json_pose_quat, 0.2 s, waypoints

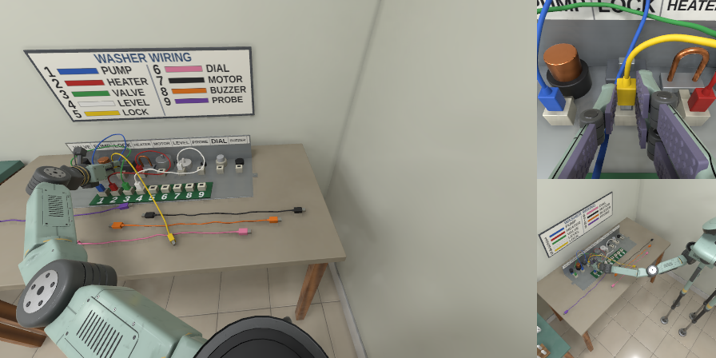R 893 540 73, 88 0 -48, 0 -100 0, 17. Base. Head -5 42. Camera 239 -7 554, 74 -6 -67, -9 -100 0
{"arm": {"position": [0.893, 0.540, 0.073], "rotation": [0.001, 0.860, 0.000, 0.510], "gripper": 0.017}, "base": [0.000, 0.000, 0.000], "head": [-0.087, 0.732]}

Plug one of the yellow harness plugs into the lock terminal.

{"arm": {"position": [0.898, 0.540, 0.065], "gripper": 0.000}, "head": [-0.089, 0.732]}
